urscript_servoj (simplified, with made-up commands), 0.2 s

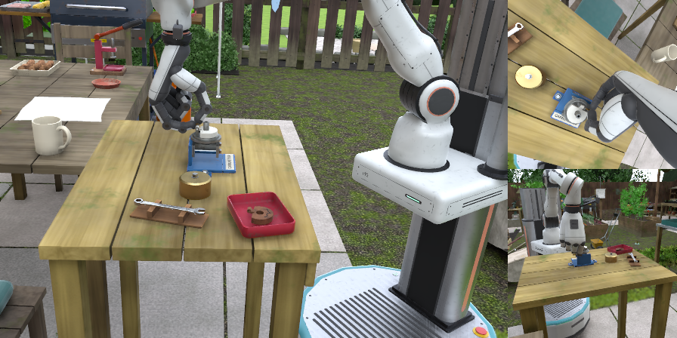R joints 23 33 71 -30 93 -16, 602 -211 84, -53 32 -78, 63 -47 -62, 0, tips 25 56 155, 27 77 157, 9 63 91, -14 60 81, -31 59 74. Torso joints 421. Base. Camera 1139 784 477, -53 -75 -40, -83 55 6
servoj([0.4045, 0.5747, 1.2446, -0.5250, 1.6202, -0.2756])
rq_move(255)
set_thumb([0.025, 0.056, 0.155])
set_index([0.027, 0.077, 0.157])
set_middle([0.009, 0.063, 0.091])
set_ring([-0.014, 0.060, 0.081])
set_little([-0.031, 0.059, 0.074])
set_torso([0.421])
set_base([0.000, 0.000, 0.0000])

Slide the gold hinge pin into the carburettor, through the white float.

servoj([0.3958, 0.5757, 1.2430, -0.5245, 1.6215, -0.2675])
set_thumb([0.025, 0.060, 0.153])
set_index([0.027, 0.073, 0.155])
set_little([-0.030, 0.059, 0.074])
set_base([0.000, 0.000, -0.0002])
